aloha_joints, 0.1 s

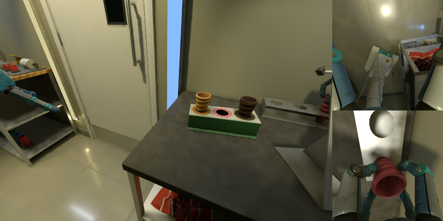R joints 39 88 -99 39 -36 48 -136, 246 -848 112, 6 -17 -98, -18 -97 16, 50, tips 0 -30 124, 32 0 124, 0 33 124, -32 0 123. L joints 84 27 -88 58 -84 75 27, 565 130 166, 0 0 -100, 94 -34 0, 126, tips 0 105 99, 104 0 100, 0 -104 100, -104 0 101. Torso joints 544. Base. Head -30 32. Camera 153 -46 360, 73 -43 -52, -51 -86 0
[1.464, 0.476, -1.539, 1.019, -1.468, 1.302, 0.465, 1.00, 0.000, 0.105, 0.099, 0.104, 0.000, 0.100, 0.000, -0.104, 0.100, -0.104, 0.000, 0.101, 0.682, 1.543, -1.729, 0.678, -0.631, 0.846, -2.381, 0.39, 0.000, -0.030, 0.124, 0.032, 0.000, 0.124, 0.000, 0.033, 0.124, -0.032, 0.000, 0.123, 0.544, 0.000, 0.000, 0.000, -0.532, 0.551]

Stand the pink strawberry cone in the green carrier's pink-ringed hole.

[1.464, 0.476, -1.538, 1.019, -1.468, 1.302, 0.465, 1.00, 0.000, 0.105, 0.099, 0.106, 0.000, 0.099, 0.000, -0.106, 0.099, -0.104, 0.000, 0.100, 0.682, 1.543, -1.729, 0.679, -0.631, 0.846, -2.380, 0.28, 0.000, -0.025, 0.123, 0.027, 0.000, 0.123, 0.000, 0.029, 0.123, -0.027, 0.000, 0.123, 0.544, 0.000, 0.000, 0.000, -0.530, 0.550]
